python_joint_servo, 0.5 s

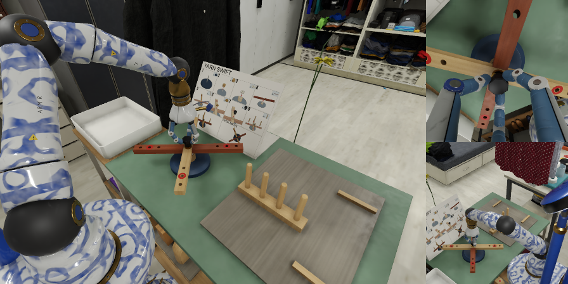R joints -62 40 -62 104 40 62 138, 489 138 942, 0 0 -100, -89 -46 0, 28, tips 0 -20 145, 23 6 146, -16 16 145. Torso joints 516. Base. Camera 127 -372 1419, 54 56 -63, 70 -72 -4
arm.servo_j([-1.091, 0.702, -1.082, 1.807, 0.704, 1.080, 2.406])
arm.gripper.move(0.028)
arm.move_thumb(0.000, -0.020, 0.145)
arm.move_index(0.023, 0.006, 0.146)
arm.move_middle(-0.016, 0.016, 0.145)
torso.move(0.516)
base.move(0.000, 0.000, 0.000)

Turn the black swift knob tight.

arm.servo_j([-1.098, 0.716, -1.102, 1.808, 0.724, 1.094, 2.505])
arm.gripper.move(0.014)
arm.move_thumb(0.001, -0.005, 0.138)
arm.move_index(-0.008, 0.005, 0.133)
arm.move_middle(0.000, -0.005, 0.133)
